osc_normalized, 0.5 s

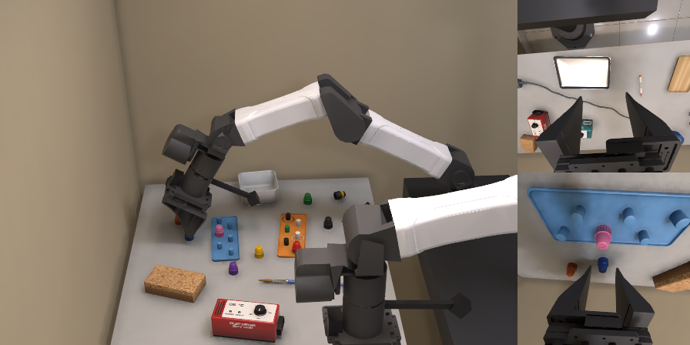R 646 -300 31, 50 0 -87, 1 100 0, 42. L 306 302 190, 1 0 -100, -2 100 0, 75. Camera 469 1142 1044, 2 -85 -52, -100 0 -4

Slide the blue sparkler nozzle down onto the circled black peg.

[0.029, 0.000, -0.030, 0.000, -0.005, 0.000, 0.40, 0.000, 0.000, 0.000, 0.000, 0.000, 0.000, -1.00]
